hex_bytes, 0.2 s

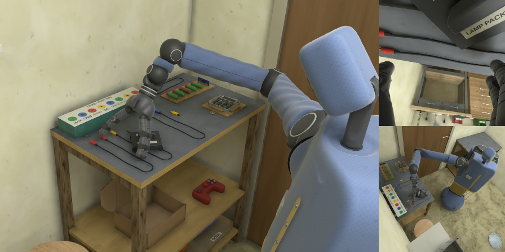R -181 806 1266, -41 78 -47, 82 9 -56, 152, tips 0 -92 177, 15 90 178, -15 90 178. Base. Camera 858, 3 50 87, 100 -6 0

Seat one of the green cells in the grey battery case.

96E7856DE85383E868000800800800800800800800800800800800800
